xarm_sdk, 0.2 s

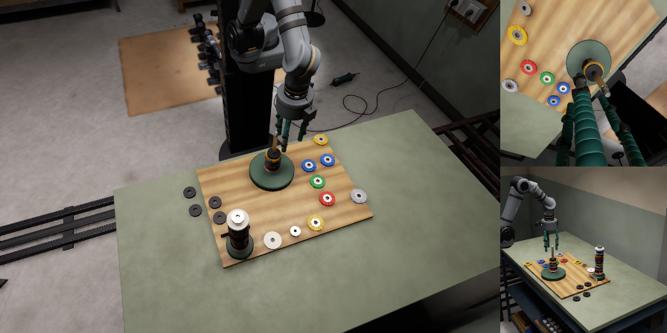R 500 -62 203, 0 1 -100, -18 -98 -1, 67. Base. Camera 1012 -372 914, -53 19 -83, 33 94 0
arm.set_servo_cartesian([499.6, -61.6, 203.1, -179.5, -0.1, -10.2])
arm.set_gripper_position(445)
base.move(0.0, 0.0, 0.0)

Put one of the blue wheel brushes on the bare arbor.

arm.set_servo_cartesian([504.3, -31.5, 158.0, -179.5, -0.2, -14.2])
